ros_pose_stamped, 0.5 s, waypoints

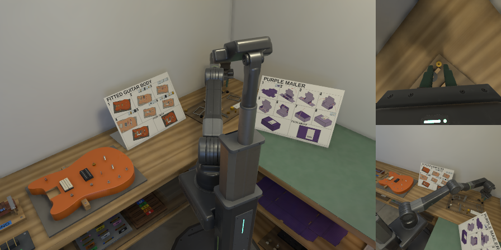R 743 -454 917, 19 -9 -98, -44 -90 0, 23. Base. Camera -783 451 1869, 75 -31 -59, -40 -91 -4
pose: {position: {x: 0.7429, y: -0.4540, z: 0.9171}, orientation: {x: 0.969, y: -0.222, z: 0.102, w: 0.025}}
gripper: {position: 0.0229}
base: {forward: 0.0000, left: 0.0000, turn_left: 0.000}

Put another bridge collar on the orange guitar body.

pose: {position: {x: 0.7484, y: -0.4580, z: 0.8834}, orientation: {x: 0.969, y: -0.222, z: 0.102, w: 0.025}}
